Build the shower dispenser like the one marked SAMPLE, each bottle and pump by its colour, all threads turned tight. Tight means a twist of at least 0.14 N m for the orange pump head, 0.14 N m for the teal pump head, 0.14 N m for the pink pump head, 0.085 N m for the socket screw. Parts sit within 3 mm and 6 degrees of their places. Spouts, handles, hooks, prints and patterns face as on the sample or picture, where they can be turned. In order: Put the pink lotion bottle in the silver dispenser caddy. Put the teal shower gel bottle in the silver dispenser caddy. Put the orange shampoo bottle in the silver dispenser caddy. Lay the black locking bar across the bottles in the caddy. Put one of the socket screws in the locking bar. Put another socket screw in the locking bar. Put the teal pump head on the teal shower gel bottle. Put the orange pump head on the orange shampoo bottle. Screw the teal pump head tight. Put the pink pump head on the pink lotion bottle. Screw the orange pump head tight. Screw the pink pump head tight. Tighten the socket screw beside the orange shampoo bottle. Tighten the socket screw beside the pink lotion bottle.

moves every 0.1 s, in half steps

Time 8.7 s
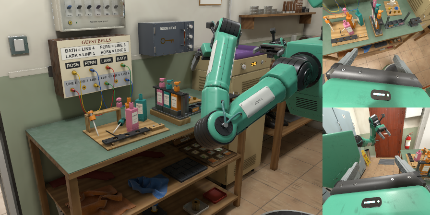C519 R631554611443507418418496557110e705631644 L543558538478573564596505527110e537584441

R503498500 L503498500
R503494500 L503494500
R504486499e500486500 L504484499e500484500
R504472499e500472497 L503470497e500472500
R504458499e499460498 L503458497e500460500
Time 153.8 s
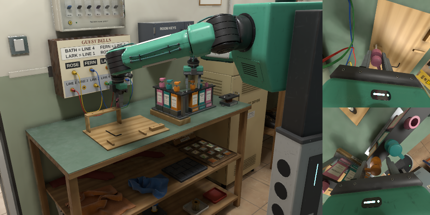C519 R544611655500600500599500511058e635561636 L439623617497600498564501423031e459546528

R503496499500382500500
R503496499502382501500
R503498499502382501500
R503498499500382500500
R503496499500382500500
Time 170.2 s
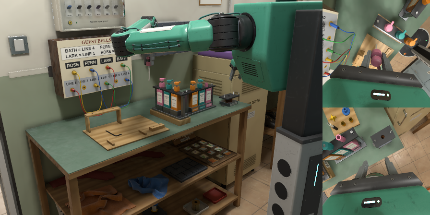C519 R609600661484590540593500536052e711556635 L484570637498600499587501450031e463530548

R602516508517500506500 L615456550501474498500
R578510505514500504500 L617466551501472498500e547474582
R553506503511500502500 L619476552503472499500e553470584
R525502502506500502500 L618488554503472499500e560482584
L618498554501472498500e569498585
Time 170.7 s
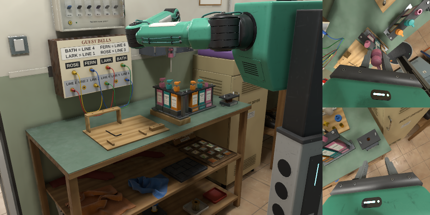C519 R627603662481584550593500536052e730552624 L515562651498600500596502473031e475525569

L616508553501472498500e573502580
R499498497 L619516552501470498500e579506577
L617520551501470498500
L615520550503472499500
L607524547503474499500
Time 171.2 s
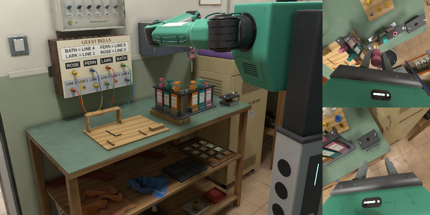C519 R628603662481584550593500536052e731552624 L546566666499600500600501499031e496526588

L598526544501476498500
L582534536501480498500
L567542529503484499500
L545540519503490499500
L527534510500494500500
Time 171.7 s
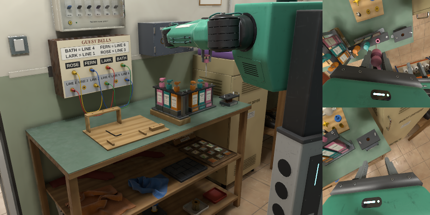C519 R628603662481584550593500536052e730553624 L566576675499600500599501516031e514530597

L512534503500496500500
L503534499
L500522496
L498506496
L498498496
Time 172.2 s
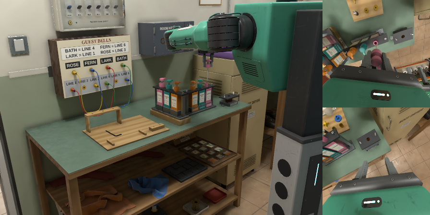C519 R627603662481584550593500536052e730553624 L568583676499600500598501517031e516533598

hold
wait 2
R497498498
R495498497 L496496495
hold
L496498495
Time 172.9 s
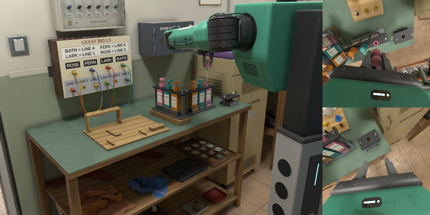C519 R627603662481584550593500536052e730553624 L567583676499600500598501517031e515533598

L498498496
hold
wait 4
L498514499502500501500
L497532501
L497550501502500501500
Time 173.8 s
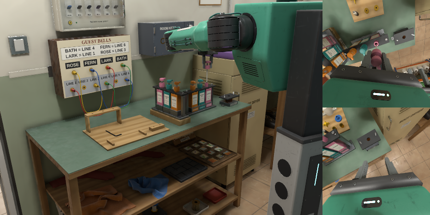C519 R627603662481584550593500536052e730553624 L567586676499600501598501517031e516534598

L498560499
L498566496
L498562496
L498554496
L499542497
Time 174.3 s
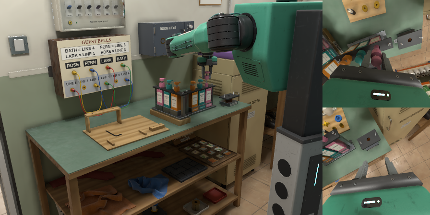C519 R627603662481584550593500536052e730553624 L567602676498600501599501517031e517542597

L499522497
hold
hold
hold
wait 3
L499504497
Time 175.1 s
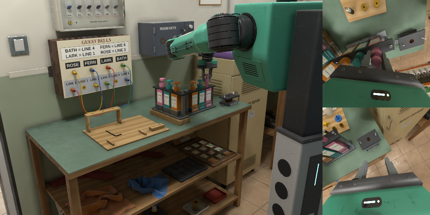C519 R627603662481584550593500536052e730553624 L567605676498600501599501517031e517544596

L499510497
L500512496
L499512497
L498512496
L498510496
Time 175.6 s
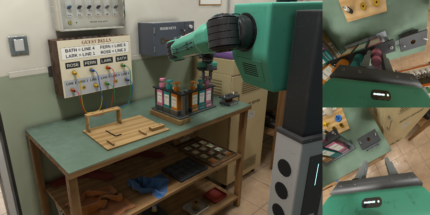C519 R627603662481584550593500536052e730553624 L567609676498600501599501517031e518545596

hold
L499500497
hold
hold
L497500498500528500500
L497500498500560500500
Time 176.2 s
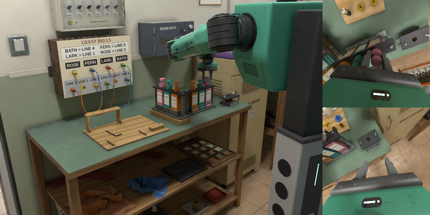C519 R627603662481584550593500536052e730553624 L567609676498600501600502504031e518545596

L497500498501590498500
L499500497501610498500
L499500497501620498500
L499500497501622498500
L499500497501622498500
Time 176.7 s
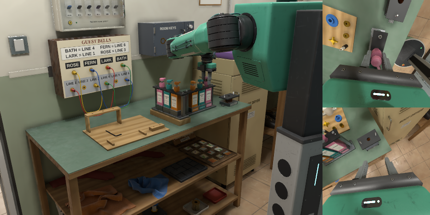C519 R627603662481584550593500536052e730553624 L567609676500600501557501418031e517543597

L499500497501622498500
L499500497500620500500
L499500497498620499500
L499500497498622499500
L499500497499622497500
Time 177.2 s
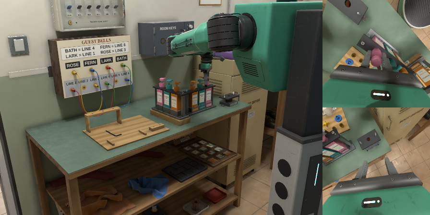C519 R627603662481584550593500536052e730553624 L567610677500600499453500412031e518541597

L499500497500620500500
L499500497500620500500
L499500497500620500500
L499500497500618500500
L499500497500602500500
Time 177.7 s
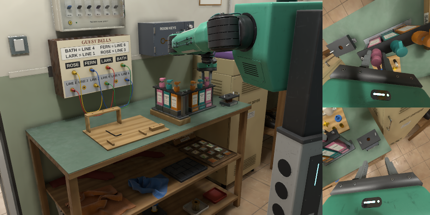C519 R627603662481584550593500536052e730553624 L567610677499600498400499499031e519539598

L499500497500580500500
L498500496500546500500
L498500496500518500527
hold
hold
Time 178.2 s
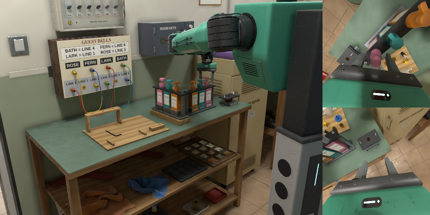C519 R627603662481584550593500536052e730553624 L567610677499600498404499527058e520539598

hold
L499498497500494500500
L499498497500470500500
L499498497500442500500
L499498497500414500500
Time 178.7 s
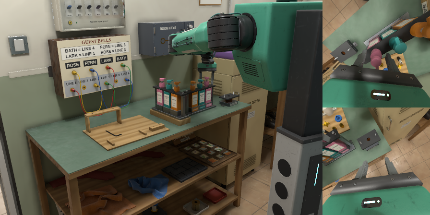C519 R627603662481584550593500536052e730553624 L567610677499600498400499498058e520539598

L498498496500394500500e503514499
L498496496502384501500
L498496496502382501500
L498496496500382500500
L498498496500382500500
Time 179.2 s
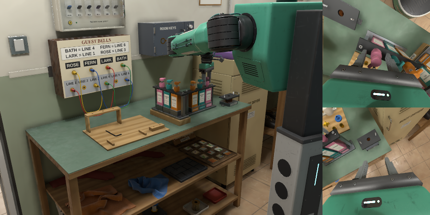C519 R627603662481584550593500536052e730553624 L567610677500600499451499413058e518541597

L499498497499382502500
L500498496499382502500
L500498496500382500500
L498498496500384500500
L498498496500382500500e507518500
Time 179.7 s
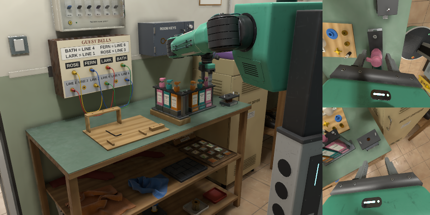C519 R627603662481584550593500536052e730553624 L567610676500600500552500415058e518543597

L499498497499382502500
L499500497499380502500
L499498497499380502500
L499498497500382500500
L499496497500386500500
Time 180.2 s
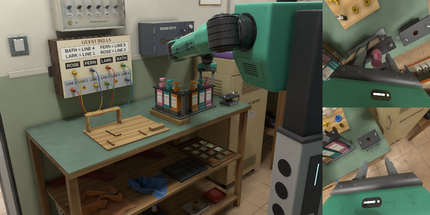C519 R627603662481584550593500536052e730553624 L567610677499600500600501505058e519546596

L498498496500400500500
L499498497500422500468
L499498497500456500500
L499498497500484500500
hold
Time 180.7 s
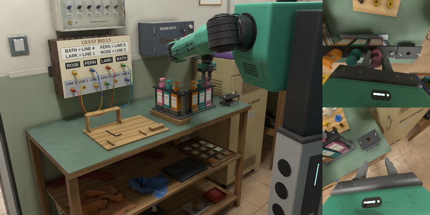C519 R627603662481584550593500536052e730553624 L567610677499600500587501550031e519547596

L499498497500506500500
L499498497500530500500
L498498496500558500500
L498498496500586500500
L498498496500606500500
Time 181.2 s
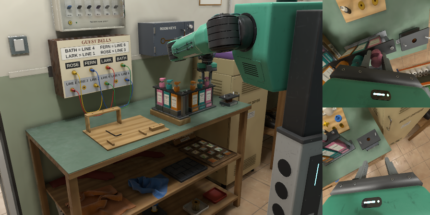C519 R627603662481584550593500536052e730553624 L567610677499600499600501504031e519546597

L498498496500616500500
L499500497501620498500
L499500497501618498500
L498500496500618500500
L498500496500618500500
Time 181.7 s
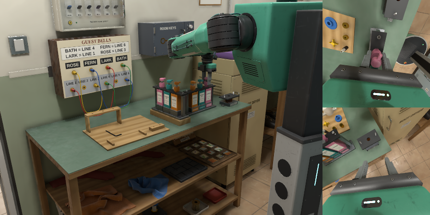C519 R627603662481584550593500536052e730553624 L567610677499600499552500415031e519543597

L499500497500618500500
L499500497501618498500
L498500496501618498500
L498500496500620500500
L498500496500620500500
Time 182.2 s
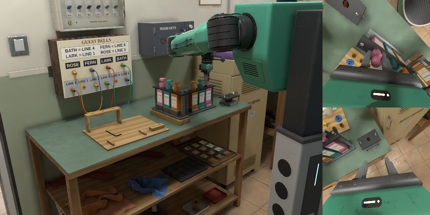C519 R627603662481584550593500536052e730553624 L567610676499600500450499413031e518541598

L499500497500618500500
L499500497500618500500
L498500499500618500500
L497500498500614500500
L498500496500600500500
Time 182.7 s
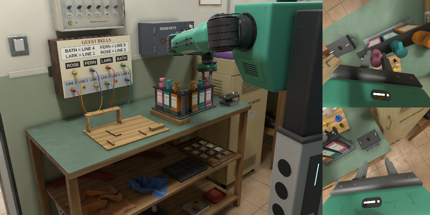C519 R627603662481584550593500536052e730553624 L567610677499600500400499499031e519539598

L499500497500578500500
L499498497500544500500
L499498497500516500500
hold
hold
L499498497500500500527
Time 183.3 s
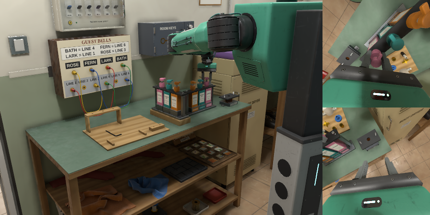C519 R627603662481584550593500536052e730553624 L567610677499600500404499526031e519539598

hold
hold
hold
L498498496500486500500
L498498496500458500500
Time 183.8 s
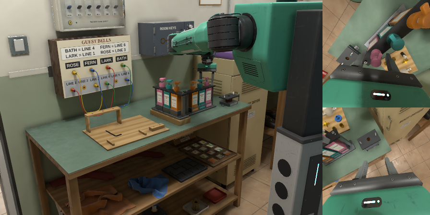C519 R627603662481584550593500536052e730553624 L567610677499600500403499523058e519539598

L499498497500428500500
L499498497500404500500
L499498497500392500500e506514499
L498498496500386500500
L499498497500384500500
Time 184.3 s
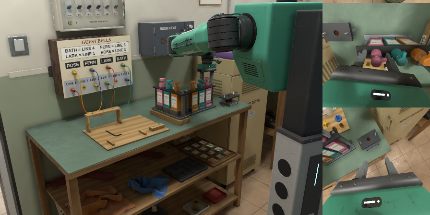C519 R627603662481584550593500536052e730553624 L567611676499600499418499443058e519541598

L499498497500386500500
L499498497500384500500
L498498496500386500500
L498498496499386502500
L498498496499384502500
